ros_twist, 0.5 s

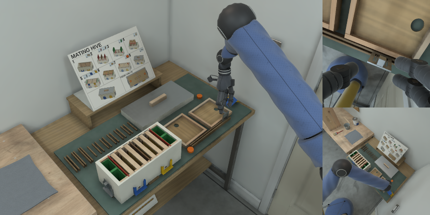R -44 -925 116, 5 24 -97, -85 -49 -17, 55, tips 0 -39 177, 15 38 178, -15 38 178. Base. Camera 818 -18 1189, -36 -65 -66, -87 49 -1

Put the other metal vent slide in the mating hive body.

twist: {linear: {x: 0.008, y: -0.015, z: -0.027}, angular: {x: 0.36, y: 0.25, z: 0.31}}
gripper: {position: 0.055}
thumb: {thumb_x: 0.000, thumb_y: 0.000, thumb_z: 0.000}
index: {index_x: 0.000, index_y: 0.000, index_z: 0.000}
middle: {middle_x: 0.000, middle_y: 0.000, middle_z: 0.000}
cmd_vel: {linear: {x: 0.000, y: 0.000}, angular: {z: 0.000}}
